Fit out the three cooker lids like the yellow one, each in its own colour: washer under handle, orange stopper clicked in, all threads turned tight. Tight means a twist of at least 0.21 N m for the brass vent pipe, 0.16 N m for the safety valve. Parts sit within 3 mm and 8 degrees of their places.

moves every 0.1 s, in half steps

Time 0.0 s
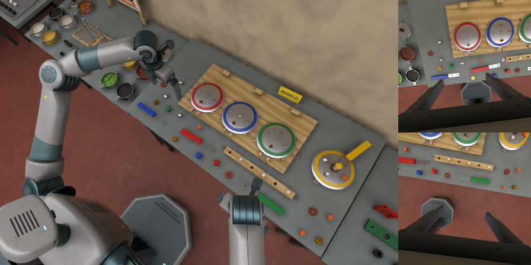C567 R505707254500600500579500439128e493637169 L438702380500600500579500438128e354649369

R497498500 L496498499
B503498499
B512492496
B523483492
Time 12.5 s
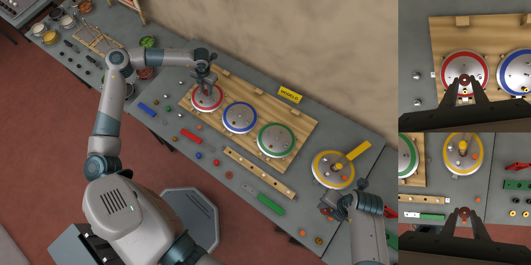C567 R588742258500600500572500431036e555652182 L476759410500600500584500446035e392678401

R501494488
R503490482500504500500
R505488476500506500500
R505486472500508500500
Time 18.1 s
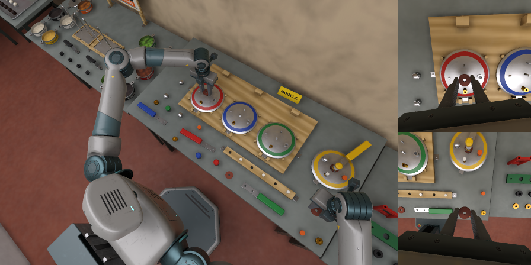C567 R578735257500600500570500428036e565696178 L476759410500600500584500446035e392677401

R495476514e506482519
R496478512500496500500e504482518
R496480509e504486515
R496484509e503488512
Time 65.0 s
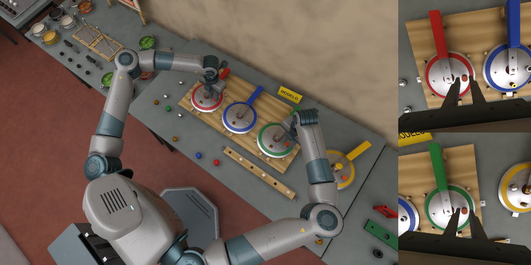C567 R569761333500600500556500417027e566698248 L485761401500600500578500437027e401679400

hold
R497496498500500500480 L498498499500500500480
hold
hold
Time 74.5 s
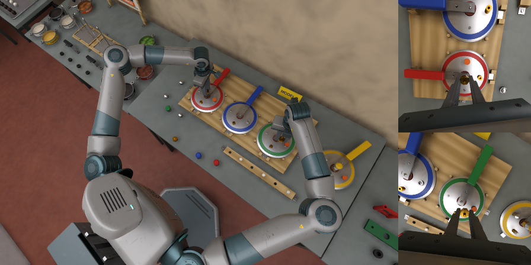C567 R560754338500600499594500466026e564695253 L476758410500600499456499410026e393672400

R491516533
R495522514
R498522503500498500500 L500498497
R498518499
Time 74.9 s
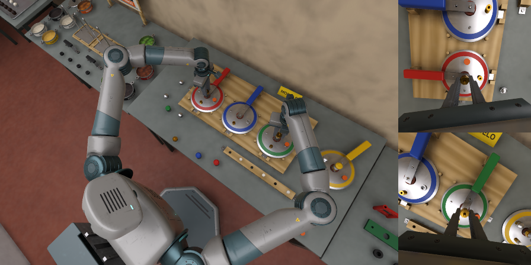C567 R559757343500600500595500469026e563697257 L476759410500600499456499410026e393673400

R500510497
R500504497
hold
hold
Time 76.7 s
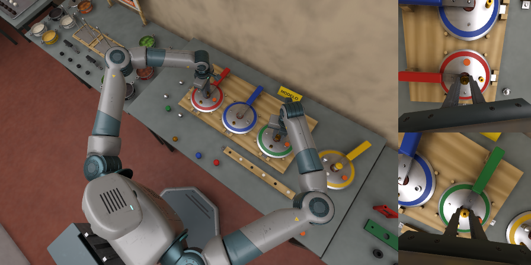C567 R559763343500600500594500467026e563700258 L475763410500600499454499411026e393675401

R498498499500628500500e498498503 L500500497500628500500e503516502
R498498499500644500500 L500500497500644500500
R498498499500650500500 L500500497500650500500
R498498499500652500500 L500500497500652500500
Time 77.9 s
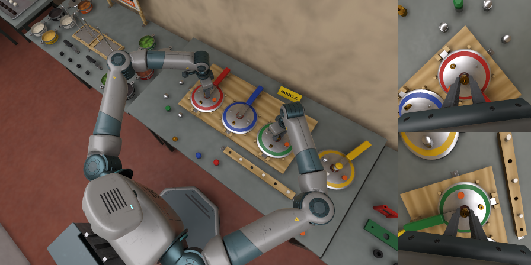C567 R559763343500600500406500466026e563700257 L476763410500600501480499598026e391683402

R498498499500652500500 L498500499500650500500
R498498499500652500500 L498500499500650500500
R498498499500652500500 L498500499500652500500e502512501
R498498499500652500500 L498498499500652500500
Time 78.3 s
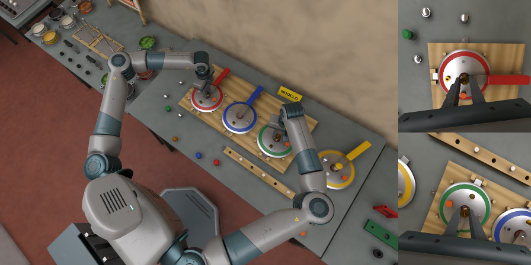C567 R559763343500600500412500548026e563701257 L476763410500600500559499581026e391685403

R498498499500652500500e498496506 L498498499500652500500
R498498499500652500500 L498498499500652500500
R498498499500652500500 L498498499500652500500
R500498497500652500500 L498498499500652500500e509512501
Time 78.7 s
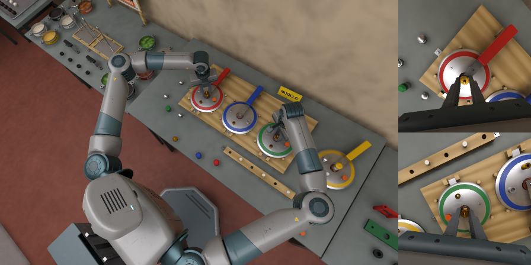C567 R559763343500600500477500597026e563700257 L475763410501600500600499509026e390687403

R500498497500652500500 L498498499500652500500
R500498497500652500500 L498498499500652500500
R500496497500652500500 L500498497500652500500
R500496497500646500500 L500498497500644500500e510508500
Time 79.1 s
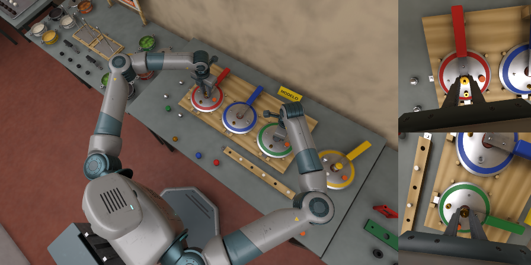C567 R559764343500600500549500587026e563701257 L475763410501600500580499440026e390688403

R498496499500606500500 L500498497500604500500
R498496499500560500500 L500498497500560500500
hold
hold
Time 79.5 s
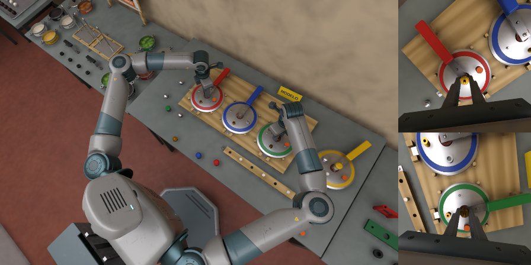C567 R559764343500600500588500548026e563701258 L475763410500600499536499407026e390688403

hold
hold
R500498497500502500510 L500498497500500500510
L500500497
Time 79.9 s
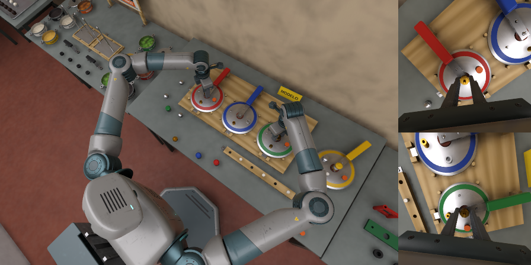C567 R559763343500600500588500547036e563701258 L475763410500600499535499406036e390688403

hold
hold
R500500497500474500500 L498498499500474500500
R500500497500430500500 L498498499500430500500
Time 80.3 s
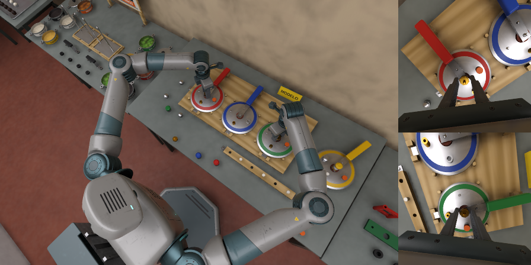C567 R560763343500600500587500548036e563701258 L475764410500600499537499407036e390689403

R500498497500386500500 L498498499500386500500
R498498499500362500500 L500498497500362500500e508494499
R498498499500352500500 L500498497500352500500
R498498499500348500500 L500496497500348500500
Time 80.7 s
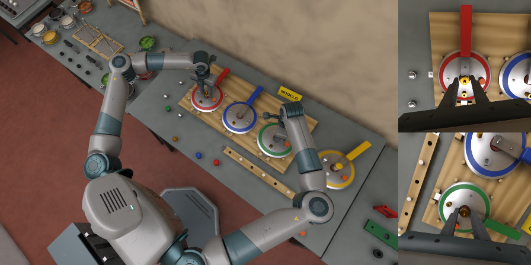C567 R559764343500600499528501596036e562701258 L475764410500600500592499460036e390688403

R500498497500348500500 L500496497500348500500
R500498497500348500500 L500498497500348500500e507490497
R500498497502348501500 L500498497500348500500
R500498497502346501500 L498498499500348500500
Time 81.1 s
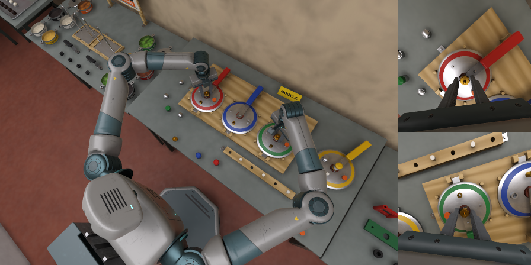C567 R559764343500600499456501590036e563701258 L475764410500600500595500532036e390686403

R500496497500346500500 L498496499500348500500
R498498499500348500500 L498498499500348500500e507490497
R498498499500348500500 L498498499500346500500
R498498499500348500500 L500498497500346500500
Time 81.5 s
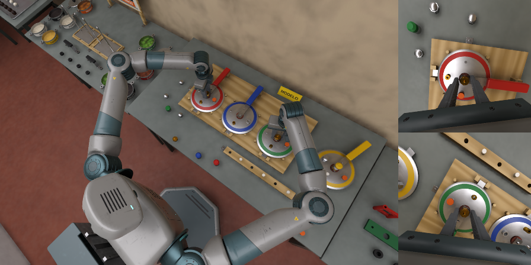C567 R559764343500600500401500516036e563700258 L475764410500600500529500596036e391684403

R500498497500348500500 L500498497500346500500
R500498497500348500500 L500498497502348501500e515486496
R500498497500348500500 L498498499502348501500
R500498497500346500500 L498496499502348501500
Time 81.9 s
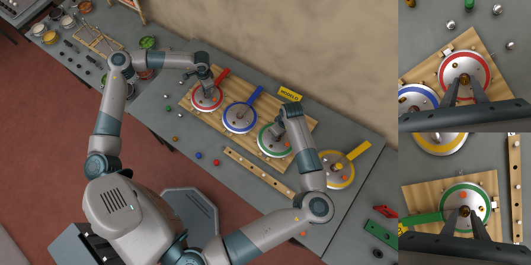C567 R560764343500600500422500437036e563700258 L475764410499600500447499585036e392682402

R500498497500346500500 L500498497501348498500
R498498499500348500500 L500496497501348498500e512488497
R498498499500348500500 L500498497500348500500
R497498498500348500500 L500496497500348500500
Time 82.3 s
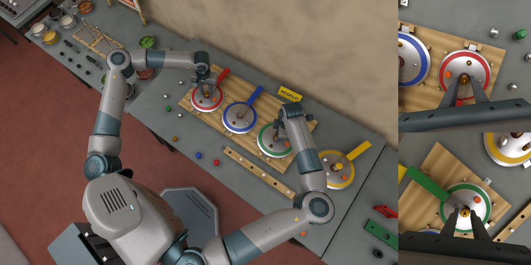C567 R560764343500600500485500401036e563700257 L475764410500600500404500527036e392680402

R498498496500348500500 L500498497500348500500e513484495
R500498497500348500500 L500498497500346500500
R500498497500348500500 L498498499500346500500
R500498497500346500500 L498498499500346500500
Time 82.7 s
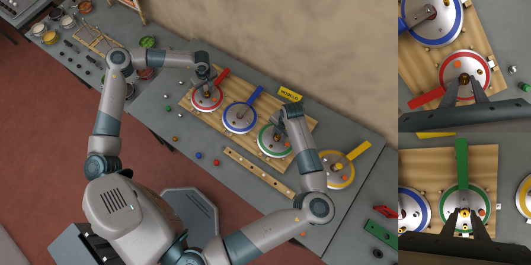C567 R559764343500600500572500430036e563700257 L475764410500600500422499437036e393677401

R498498499500372500500 L498498499500372500500
R498498499500418500500 L500496497500418500500
R498498499500460500500
hold
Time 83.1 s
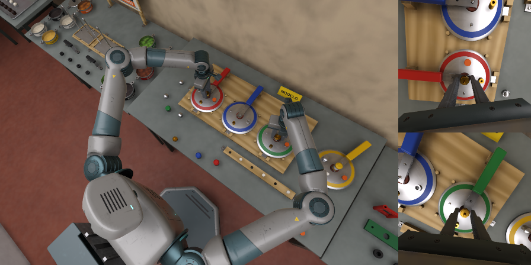C567 R559764343499600500595501469036e563700257 L475764410500600499458499409036e393676401

hold
hold
R500498497500500500464 L498498499500500500464
hold
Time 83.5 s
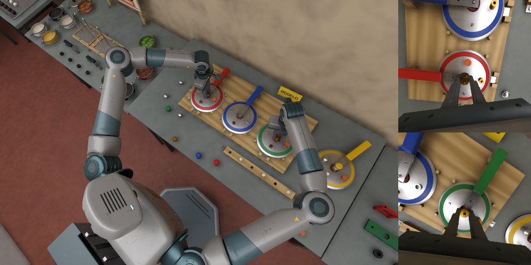C567 R559764343500600500596500471026e563700257 L475764410500600499459499409026e393675401

hold
hold
R500498497500508500500 L500498497500508500500
R500498497500548500500 L498498499500548500500
R500498497500594500500 L498498499500592500500e509510501
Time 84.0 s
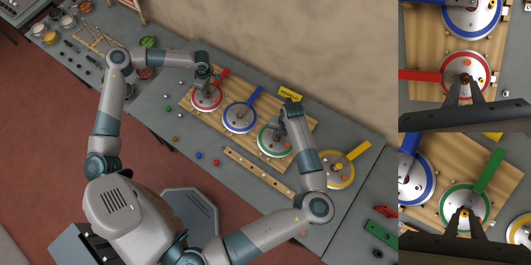C567 R559764343499600500594501465026e563700257 L475764410500600499453499412026e393676401

R500498497500630500500 L498498499500628500500
R500498497500644500500 L498498499500644500500
R500498497500650500500 L500498497500650500500
R500498497500652500500e498498506 L500498497500652500500
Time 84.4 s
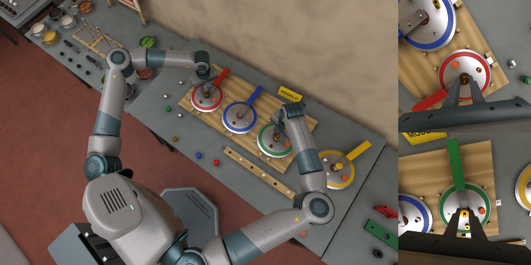C567 R559764343500600500554500416026e563701257 L475764410499600500410499456026e393678401

R498498499500652500500 L500498497500652500500
R498498499500652500500 L500498497500652500500
R498498499500652500500 L500498497500654500500e502512501
R498496499500654500500 L500498497500654500500
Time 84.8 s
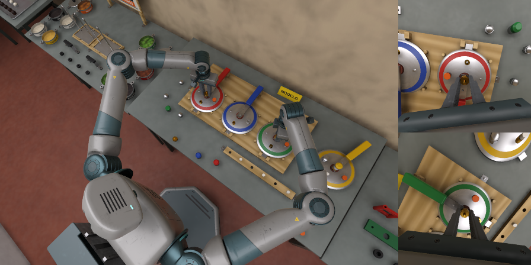C567 R560764343500600500474500404026e563700257 L475764410499600500408499538026e392681402

R500496497500654500500 L500498497500654500500
R500496497500654500500 L500498497500652500500
R500496497500652500500 L500498497500652500500
R498496499500652500500 L500498497500652500500e499514502
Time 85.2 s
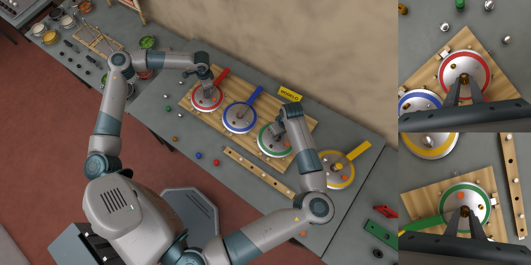C567 R560764343500600500406500466026e563701257 L475764410500600501478499597026e391683402

R498496499500652500500 L500498497500654500500
R498496499500652500500e497496508 L500498497500654500500
R497496498500654500500 L500498497500654500500
R498496496500654500500 L498498499500652500500
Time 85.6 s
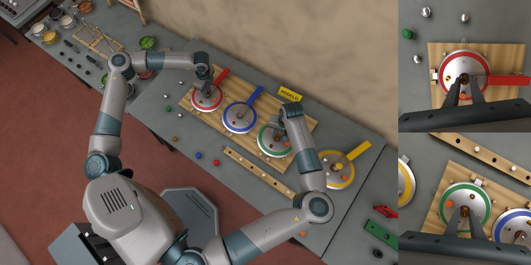C567 R560764343500600500412500548026e563700258 L476764410500600501559499581026e391685403

R498496496500654500500 L498498499500652500500e504510501
R500496497500652500500 L498498499500652500500
R500496497500652500500 L498498499500652500500
R498496499500652500500 L498498499500652500500
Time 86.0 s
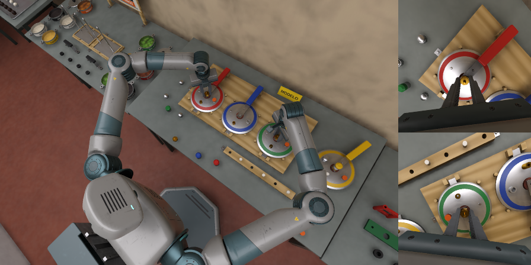C567 R560764343500600500477500597026e563701258 L476764410501600500599499510026e390686403

R498496499500652500500 L498498499500652500500
R498496499500652500500 L498496499500654500500e507508500
R498496499500654500500 L498496496500654500500
R498496499500646500500 L498496496500646500500
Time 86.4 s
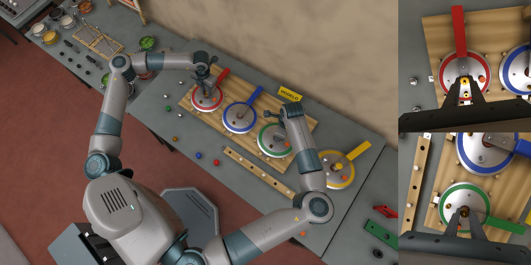C567 R560764343500600500558501582026e563701258 L476764410501600500573499432026e390688403

R497496498500606500500 L498496496500606500500
R498496496500560500500
L500496497500524500500
hold
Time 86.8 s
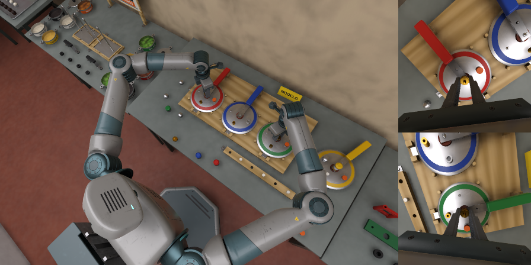C567 R559764343500600500588501547026e563701258 L475764410500600499536499407026e390689403

hold
hold
R498496499
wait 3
L500494497
hold
hold
R500496497500500500510 L500496497500500500510
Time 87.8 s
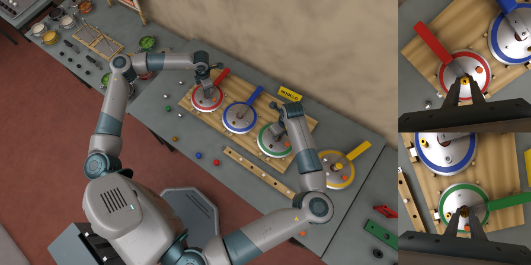C567 R559764343500600500588501547026e563701258 L476764410500600499535499406026e390689403

R500498497500492500500 L500496497500492500500
R500498497500454500500 L500498497500452500500
R498500496500408500500 L498500499500408500500
R500500497500372500500 L498500499500372500500e508494499
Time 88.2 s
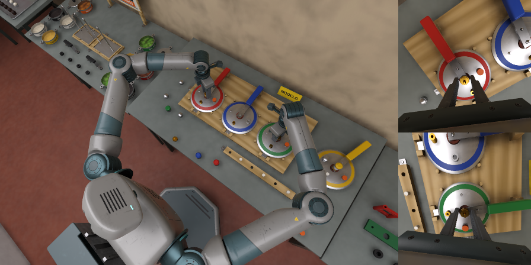C567 R559764343500600500577501563036e563701258 L476764410500600499553499415036e390689403

R498498499500356500500 L498498499500356500500
R500498497500350500500 L498496499500350500500
R500498497500348500500 L500498497500348500500e507488497
R500498497502348501500 L500498497500348500500
